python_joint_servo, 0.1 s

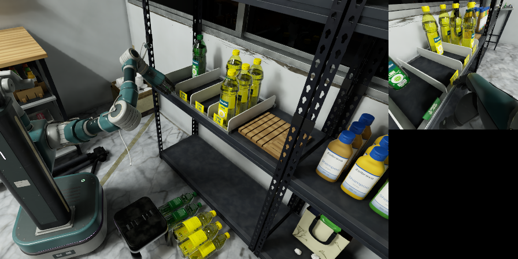R joints 48 133 -29 105 -102 102 -43, 219 -636 742, 46 -41 -79, -78 -61 -13, 91, tips 15 -6 124, 21 100 126, 4 100 126, -13 101 122, -28 100 105. Torso joints 138. Base. Camera -889 -469 1360, 74 -22 -64, -27 -96 1
arm.servo_j([0.839, 2.314, -0.504, 1.828, -1.774, 1.782, -0.752])
arm.gripper.move(0.091)
arm.move_thumb(0.015, -0.006, 0.124)
arm.move_index(0.021, 0.100, 0.126)
arm.move_middle(0.004, 0.100, 0.126)
arm.move_ring(-0.013, 0.101, 0.122)
arm.move_little(-0.028, 0.100, 0.105)
torso.move(0.138)
base.move(0.000, 0.000, 0.000)

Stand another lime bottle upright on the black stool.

arm.servo_j([0.915, 2.329, -0.661, 1.946, -1.757, 1.779, -0.722])
arm.move_index(0.021, 0.099, 0.126)
arm.move_little(-0.027, 0.100, 0.105)
